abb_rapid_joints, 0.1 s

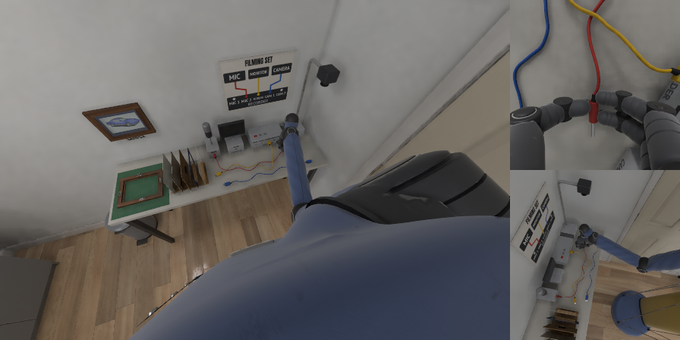R joints 12 9 24 90 13 -105 -46, 671 -580 30, 0 0 -100, 99 13 0, 7, tips 0 -18 159, 15 10 160, -15 14 160. Torso joints 929. Base. Camera 117 -41 931, 48 -26 -84, -48 -87 0
MoveAbsJ [11.7,9.4,24.3,90.4,13.0,-104.8,-45.5], vmax, fine, tool0;
g_MoveTo 7.3;
Set_thumb [0.0,-17.8,158.6];
Set_index [15.2,9.9,160.4];
Set_middle [-15.2,14.1,160.0];
Set_torso [928.7];
Set_base [0.0,0.0,0.0];

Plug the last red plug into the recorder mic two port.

MoveAbsJ [11.8,9.7,23.4,91.0,11.8,-106.1,-46.6], vmax, fine, tool0;
g_MoveTo 0.0;
Set_thumb [0.0,-5.8,152.6];
Set_index [15.2,0.9,155.4];
Set_middle [-15.2,5.1,156.0];
Set_base [0.0,-0.1,0.0];
